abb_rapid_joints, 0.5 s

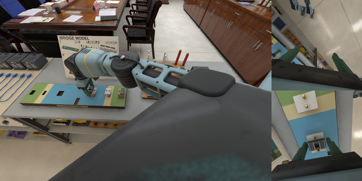R joints 98 -4 -105 25 99 -76 -20, 633 -79 872, -1 -1 -100, -76 65 1, 64. L joints 127 65 -79 121 -67 110 -119, 358 303 1181, 0 0 -100, 0 100 0, 110. Torso joints 474. Base. Head -38 51. Camera 128 -47 1388, 50 -39 -78, -61 -79 0
T_ROB_R: MoveAbsJ [98.2,-4.1,-105.3,25.4,99.3,-76.2,-20.2], vmax, fine, tool0;
T_ROB_R: g_MoveTo 63.8;
T_ROB_L: MoveAbsJ [126.9,64.5,-79.0,120.8,-67.2,109.7,-118.8], vmax, fine, tool0;
T_ROB_L: g_MoveTo 110.0;
Set_torso [473.5];
Set_base [0.0,0.0,0.0];
Set_head [-37.9,51.1];

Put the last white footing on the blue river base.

T_ROB_R: MoveAbsJ [102.6,1.4,-104.0,36.3,98.7,-78.5,-15.3], vmax, fine, tool0;
T_ROB_L: MoveAbsJ [126.9,64.5,-79.0,120.9,-67.2,109.7,-118.7], vmax, fine, tool0;
Set_base [-0.2,0.0,0.0];
